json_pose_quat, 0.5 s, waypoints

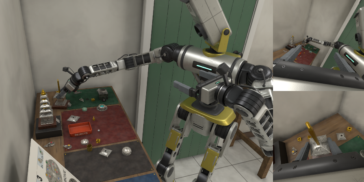R 441 -700 82, 47 -56 -69, -75 -66 2, 59. L 420 88 441, -25 -97 -7, -96 24 12, 110. Base. Camera 1077 398 750, -69 -56 -46, -65 75 6
{"right": {"position": [0.441, -0.700, 0.082], "rotation": [0.172, 0.837, -0.378, 0.356], "gripper": 0.059}, "left": {"position": [0.420, 0.088, 0.441], "rotation": [0.563, 0.482, -0.550, 0.386], "gripper": 0.110}, "base": [0.000, 0.000, 0.000]}

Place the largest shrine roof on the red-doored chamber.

{"right": {"position": [0.440, -0.700, 0.072], "rotation": [0.173, 0.837, -0.377, 0.356], "gripper": 0.050}}
